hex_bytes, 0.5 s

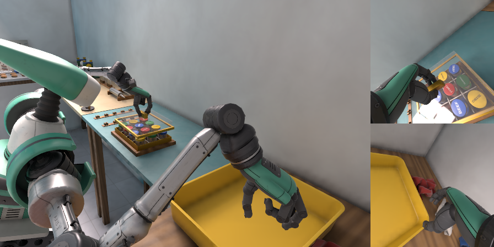R 175 351 378, 0 100 0, 96 0 -27, 55, tips 15 12 125, 24 82 126, 6 81 125, -10 40 66, -21 39 59. L -173 407 1051, 0 100 1, -79 1 -62, 13, tips 15 -33 124, 24 -61 125, 6 -61 124, -10 -43 56, -22 -42 51. Base. Camera 541, 2 39 92, 100 -4 0

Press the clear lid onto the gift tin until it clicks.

8008008008008008006DE8008008008008008008008008008008008008008008007B380E8547E980C7F4FFF800800800800800800800800800800800800800800800800800800
